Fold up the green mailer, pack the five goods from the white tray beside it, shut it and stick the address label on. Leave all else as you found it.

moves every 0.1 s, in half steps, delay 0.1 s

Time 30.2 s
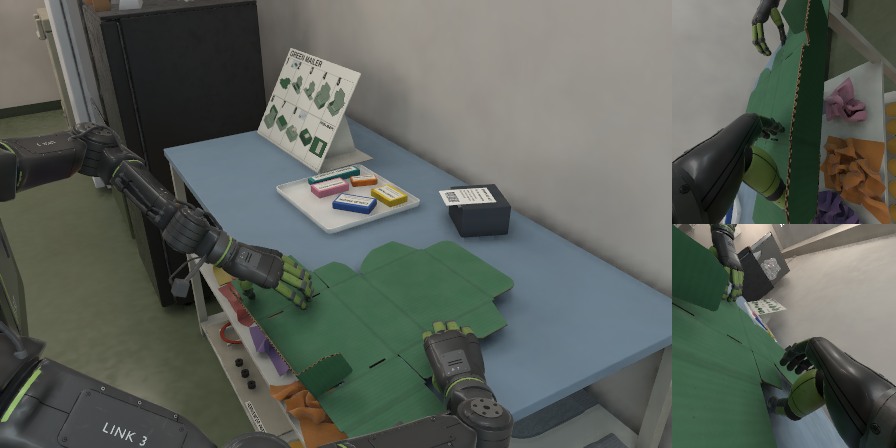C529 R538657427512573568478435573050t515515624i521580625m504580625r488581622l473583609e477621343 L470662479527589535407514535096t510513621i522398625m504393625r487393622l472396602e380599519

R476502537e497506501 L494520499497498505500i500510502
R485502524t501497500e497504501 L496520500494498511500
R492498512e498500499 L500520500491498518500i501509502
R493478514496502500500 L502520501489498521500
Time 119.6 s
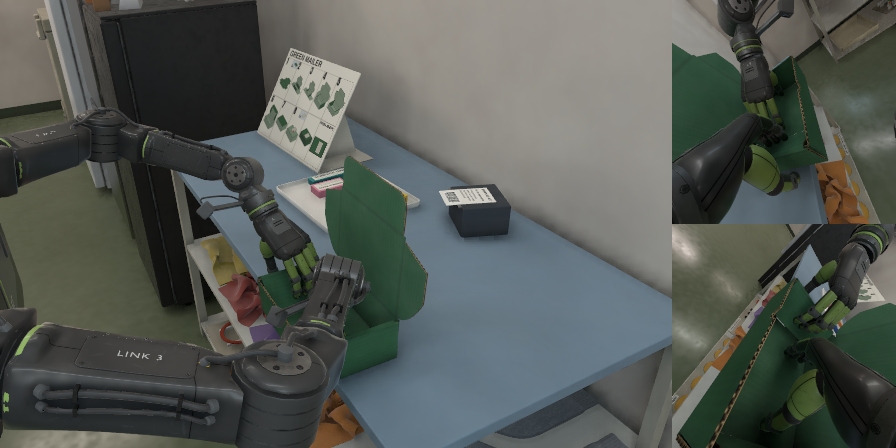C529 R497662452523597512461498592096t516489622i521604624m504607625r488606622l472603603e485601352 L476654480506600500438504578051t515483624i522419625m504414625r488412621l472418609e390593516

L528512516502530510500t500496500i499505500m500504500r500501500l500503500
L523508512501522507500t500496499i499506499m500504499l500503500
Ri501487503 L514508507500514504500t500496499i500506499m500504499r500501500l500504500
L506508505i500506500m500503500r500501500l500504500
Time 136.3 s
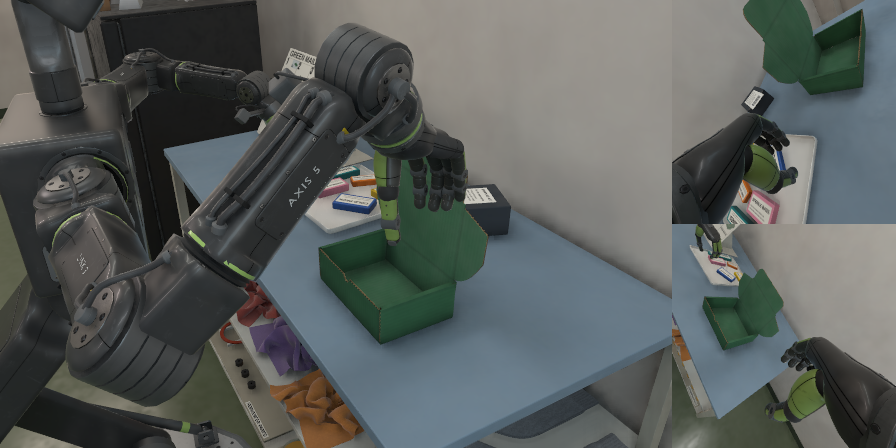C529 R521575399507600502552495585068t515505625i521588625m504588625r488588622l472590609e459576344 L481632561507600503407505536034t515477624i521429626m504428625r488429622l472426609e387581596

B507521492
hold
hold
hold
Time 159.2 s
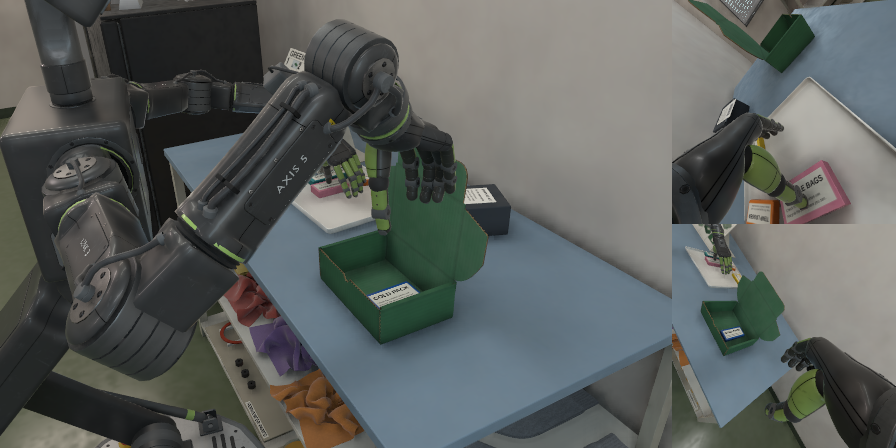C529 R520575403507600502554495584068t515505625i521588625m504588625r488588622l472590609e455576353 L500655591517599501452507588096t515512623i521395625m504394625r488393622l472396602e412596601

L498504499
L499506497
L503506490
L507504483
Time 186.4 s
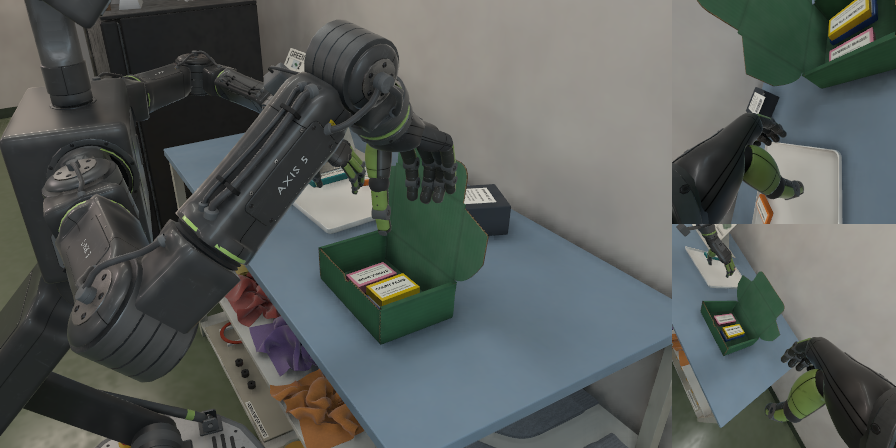C529 R520575403507600502554495584068t515505625i521588625m504588625r488588622l472590609e455576353 L501638559509595529404500530072t515497625i521410625m504410626r487409622l473407608e414585601

L527514607502472501500
L527512607503472499500
L527514607501472498500e500500500
L527514607501472498500
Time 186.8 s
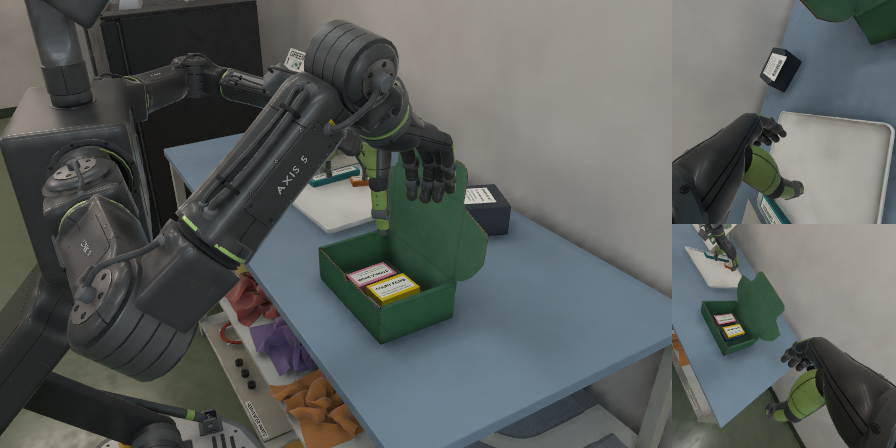C529 R520575403507600502554495584068t515505625i521588625m504588625r488588622l472590609e455576353 L506641580503595530401499512072t515497625i521410625m504410626r487409622l473407608e412586602

L530512606501472498500
L527514601502472501500
L522510582502478501500
L515506559501484498500
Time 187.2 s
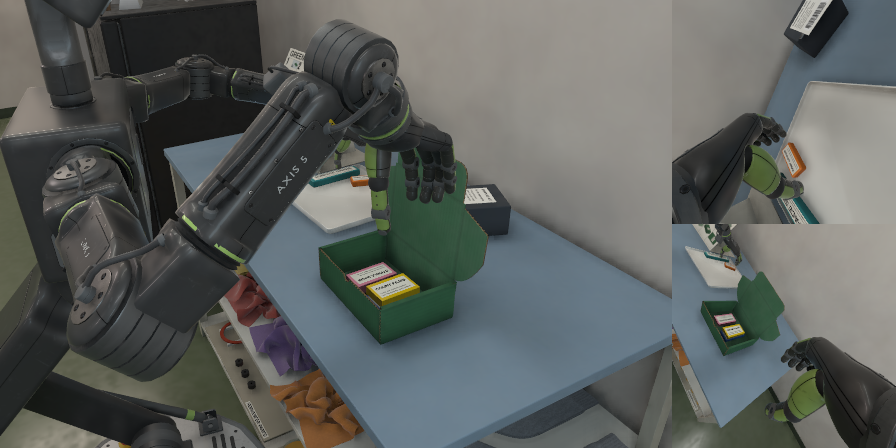C529 R520575403507600502554495584068t515505625i521588625m504588625r488588622l472590609e455576353 L512645603496595530400499490072t515497625i521410625m504410626r487409622l473407608e415587601

L507502532
hold
hold
hold
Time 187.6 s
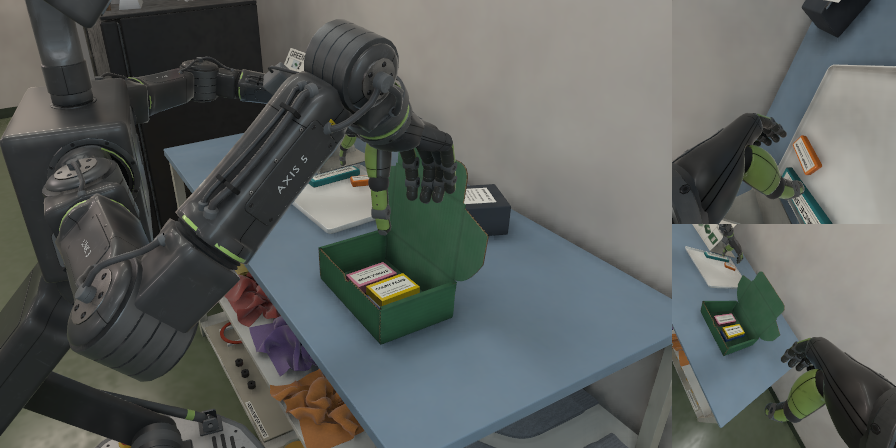C529 R520575403507600502554495584068t515505625i521588625m504588625r488588622l472590609e455576353 L514646611495595530401500483072t515497625i521410625m504410626r487409622l473407608e417588600

L468524509500500508500t500506500i500494500m500493500r500494500l499495498
L443546516498500514500t500515498i500486499m500484499r500485500l499488494
L454536513499500510500m500485500
L482510505
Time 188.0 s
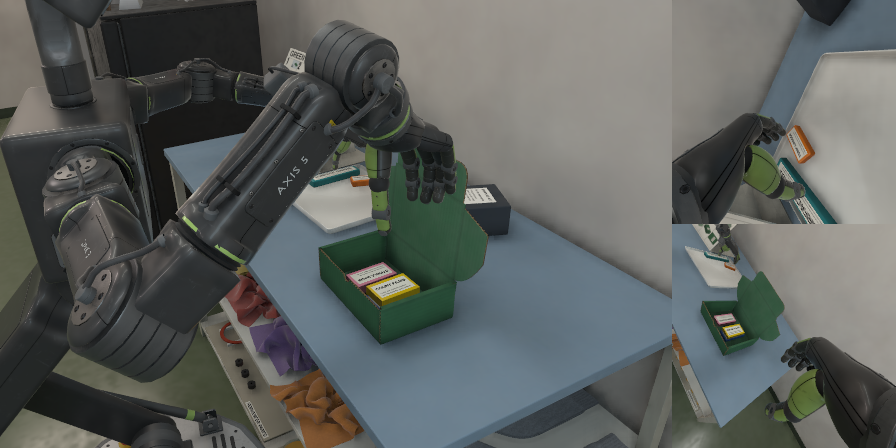C529 R520575403507600502554495584068t515505625i521588625m504588625r488588622l472590609e455576353 L506652612489595529402494483092t515506624i521399625m504399625r487398622l472400605e413589601

Lt500503500i500497500
Lt500501500r500499500
hold
hold
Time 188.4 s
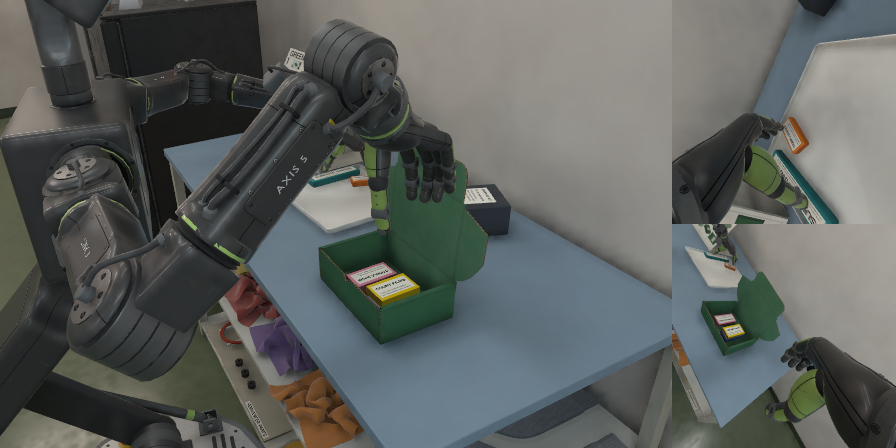C529 R520575403507600502554495584068t515505625i521588625m504588625r488588622l472590609e455576353 L506652613488595529402493484096t515512623i521395625m504393626r487393622l472397603e413589601

L498498499
L498502499
L498506499
L498510499
L498510499
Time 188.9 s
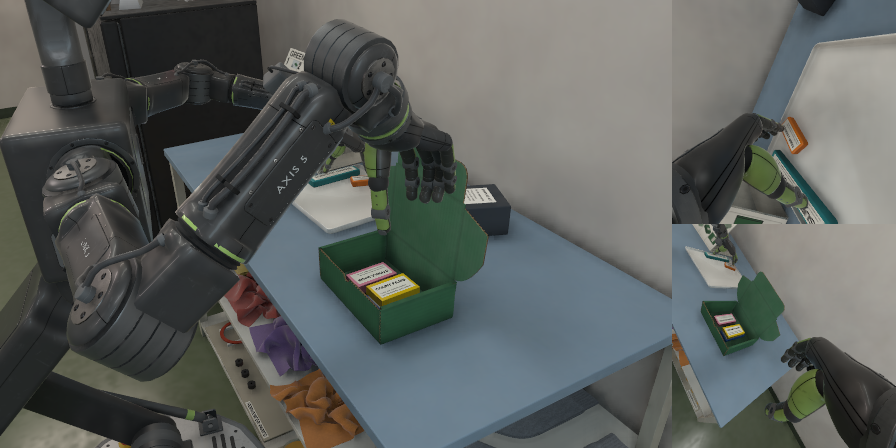C529 R520575403507600502554495584068t515505625i521588625m504588625r488588622l472590609e455576353 L506653613488595529402493484096t515512623i521396625m504393626r487393622l472397603e413590601

L499510502
L499510502
L498510499e503500499
L498498499i500498499
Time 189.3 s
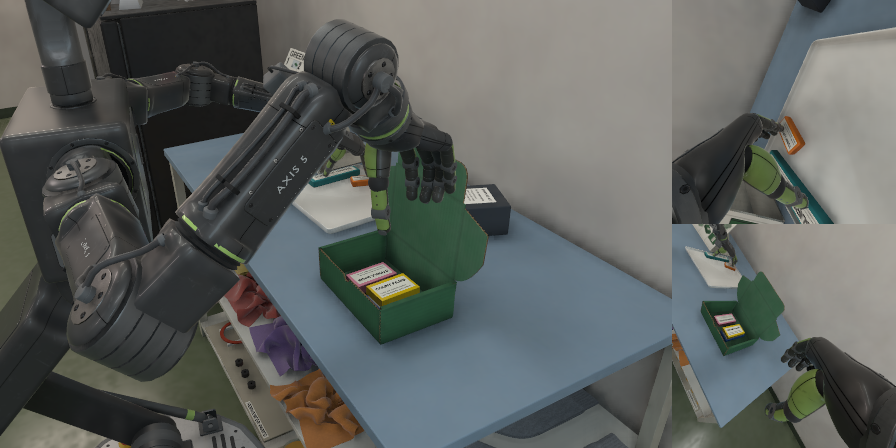C529 R520575403507600502554495584068t515505625i521588625m504588625r488588622l472590609e455576353 L506655613489595529402493484096t515512623i521396625m504393626r487393622l472397603e414591601

hold
L497498501i501498499
Li501496499
hold
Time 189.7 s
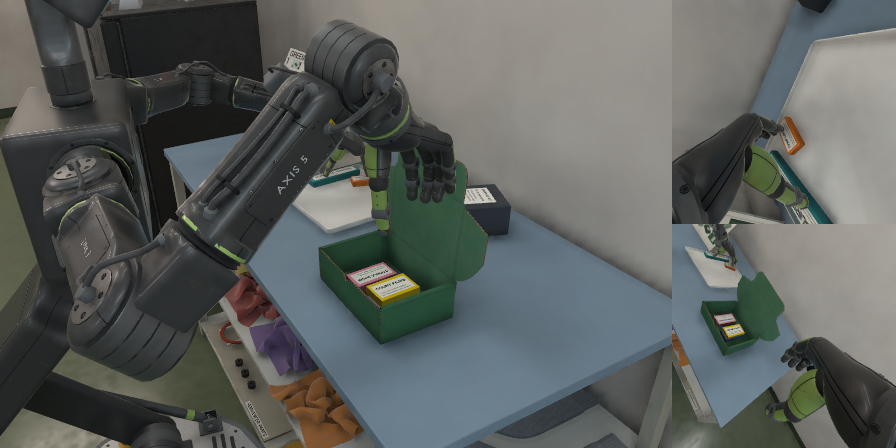C529 R520575403507600502554495584068t515505625i521588625m504588625r488588622l472590609e455576353 L506655613489595529402493484096t515512623i521397625m504393626r487393622l472397603e414590601

Li501496498
hold
L498502499i500497499
L496504499
L486504498
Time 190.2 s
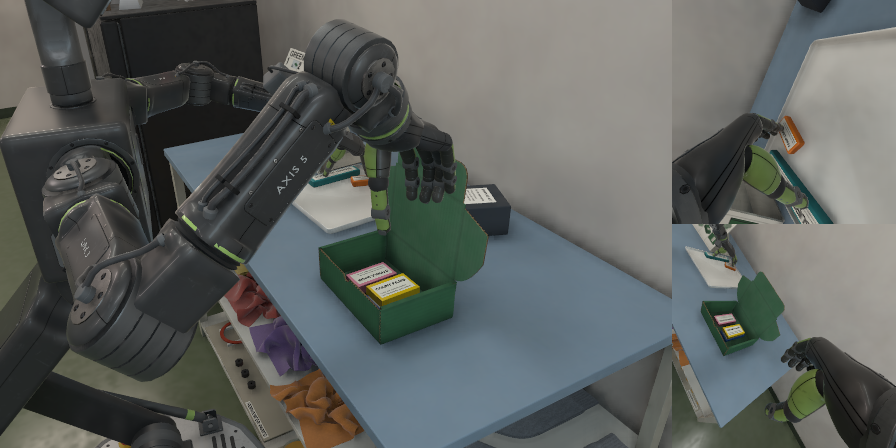C529 R520575403507600502554495584068t515505625i521588625m504588625r488588622l472590609e455576353 L506656612489595529402494483096t515512623i521394624m504393626r487393622l472397603e413590601

L476504497i501498499
L470502497i501500500m500501500
L468500496i501501500
L477488499i501501500
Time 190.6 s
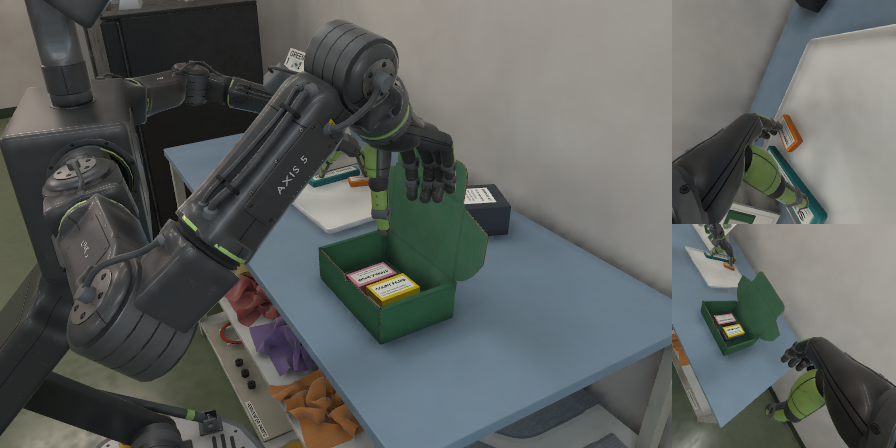C529 R520575403507600502554495584068t515505625i521588625m504588625r488588622l472590609e455576353 L502656612489595530402494484096t515512623i521392623m504393625r487393622l472397603e410590602

L492474500t500492502i501505502m500505500r500505500l500504502
L515476498501500498500i500503501m500501500r500507500
L532488498501500496500t500487503i500503501m500502500
L543498497500500494500t500496500i499501500m500503500l500502501
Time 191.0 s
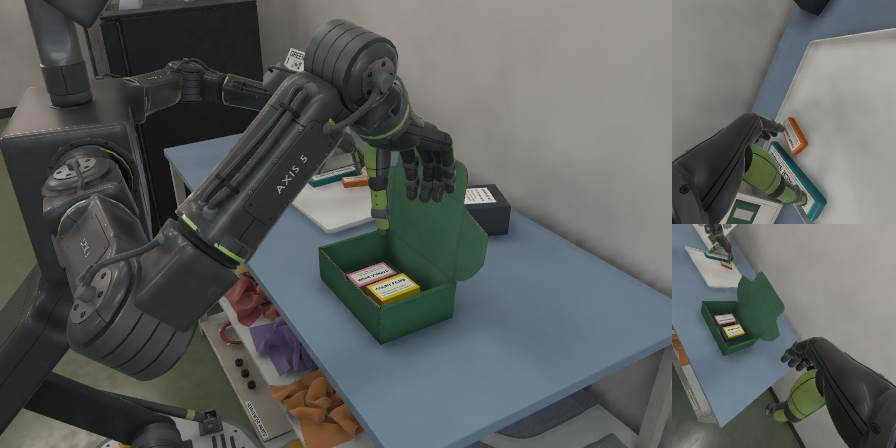C529 R520575403507600502554495584068t515505625i521588625m504588625r488588622l472590609e455576353 L502652611490595530402495484093t515506624i521398625m504396626r487399622l473402606e410589602

L543500497500500492500i500504500m500504500r500504500
L534500498m500504500
L523500499501500496500i500504500m500505500
L511500499501500496500t500499500i500501500m500499500
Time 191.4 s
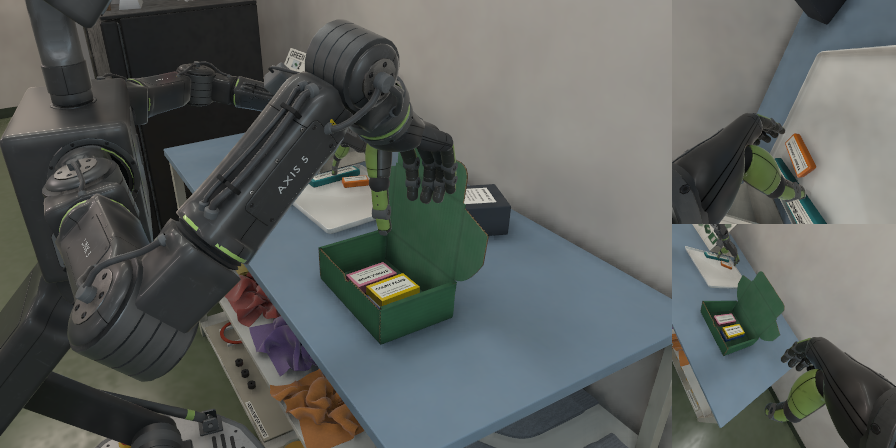C529 R520575403507600502554495584068t515505625i521588625m504588625r488588622l472590609e455576353 L511653611493595530401498483086t515502624i521402626m504400625r487403622l473404607e416591600

Lt500491501i500503501m500501500
Lt499500500i500501500m500502500
Lt500502500
hold
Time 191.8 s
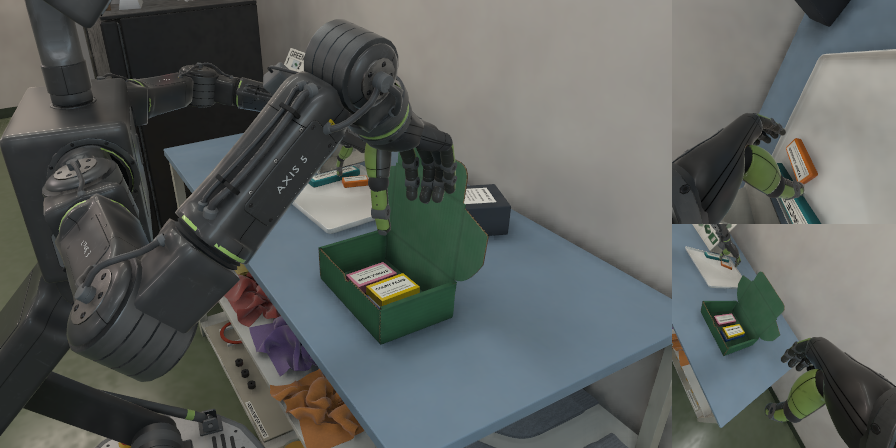C529 R520575403507600502554495584068t515505625i521588625m504588625r488588622l472590609e455576353 L512653611495595531401500483080t515499625i521405626m504402625r487403622l473404607e416591600

L498510499
L496524499
L496532501
L496532501
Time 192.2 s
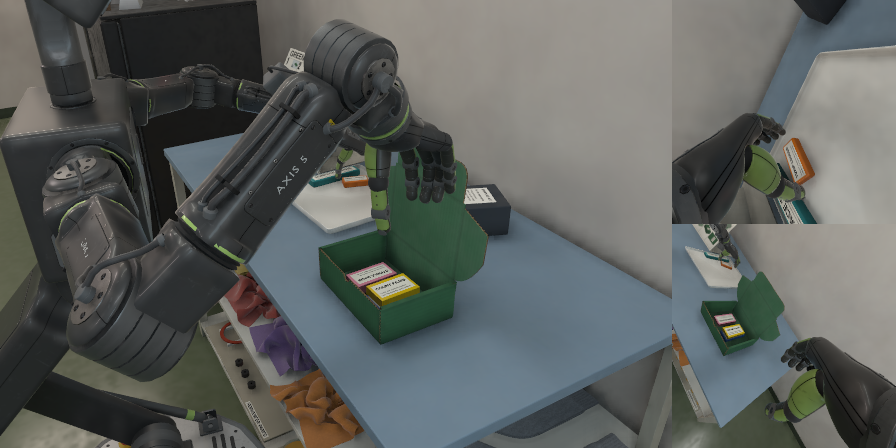C529 R520575403507600502554495584068t515505625i521588625m504588625r488588622l472590609e455576353 L511656611495595531401500484083t515502625i521404626m504404625r487403622l473404607e416592600

L496520499
hold
hold
L497500501t500496500i500503500m500504500r500504500l500504502
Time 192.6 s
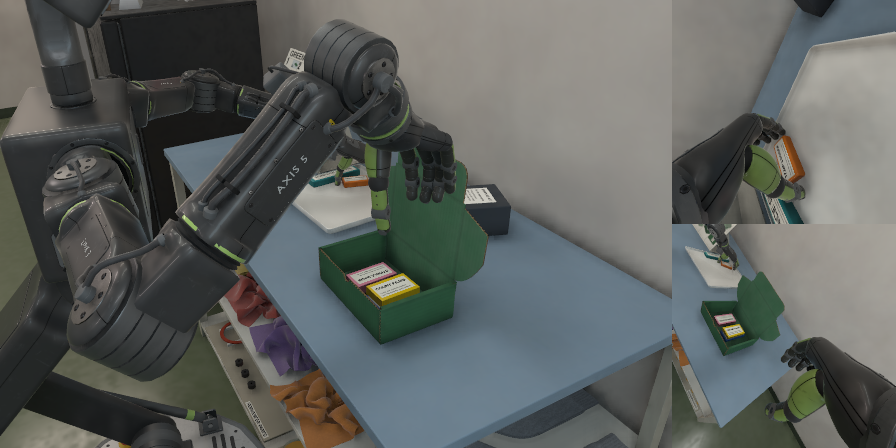C529 R520575403507600502554495584068t515505625i521588625m504588625r488588622l472590609e455576353 L511660610495595531401500483083t515502625i521404626m504404625r487403622l473404607e416594599

Li500504500m500505500r500505500
Lt500496500r500505500l500504502
Lt500496500i500504500m500505500r500505500l500503501
Lt500496500i500504500m500505500r500505500l500505501
Lt500496500i500504500m500505500r500505500l500505501
